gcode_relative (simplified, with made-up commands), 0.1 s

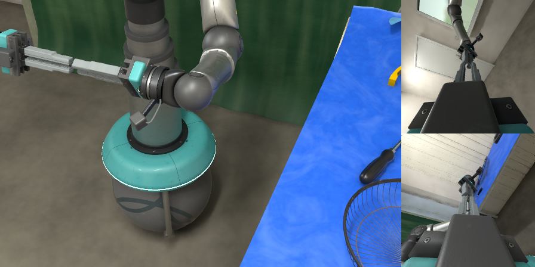R 418 43 210, 0 100 0, 26 0 -97, 6. L 416 77 209, 0 -100 -1, -46 0 -89, 13. Camera 1119 605 823, -68 -28 -68, -36 93 -2

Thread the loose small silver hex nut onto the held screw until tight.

T1 G91 G1 X-0.2 Y0.5 Z0.3 A0.0 B-12.4 C0.1 S0.0
T2 G91 G1 X0.0 Y0.0 Z0.0 A0.0 B12.4 C0.2 S13.4
